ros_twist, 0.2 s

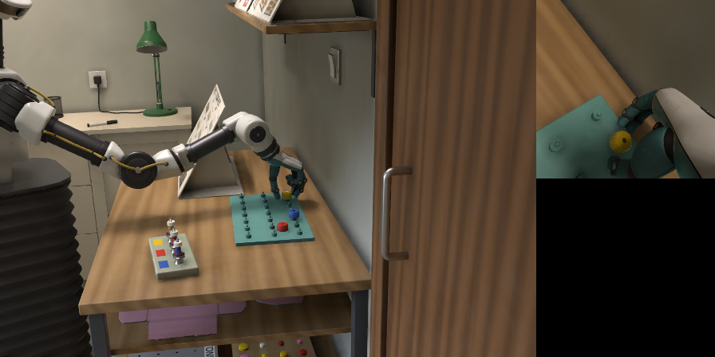R 676 -434 34, 0 0 -100, 100 -8 0, 38, tips 15 20 124, 24 73 126, 6 74 126, -10 40 66, -21 39 60. Base. Camera -228 -1771 594, 51 80 -30, 84 -54 -3

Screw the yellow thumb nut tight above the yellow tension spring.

twist: {linear: {x: 0.000, y: 0.000, z: 0.000}, angular: {x: 0.00, y: 0.00, z: 0.00}}
gripper: {position: 0.028}
thumb: {thumb_x: 0.000, thumb_y: 0.022, thumb_z: 0.000}
index: {index_x: 0.000, index_y: -0.030, index_z: 0.000}
middle: {middle_x: 0.000, middle_y: -0.030, middle_z: 0.000}
ring: {ring_x: 0.000, ring_y: 0.000, ring_z: 0.000}
little: {little_x: 0.000, little_y: 0.000, little_z: 0.000}
cmd_vel: {linear: {x: 0.000, y: 0.000}, angular: {z: 0.00}}
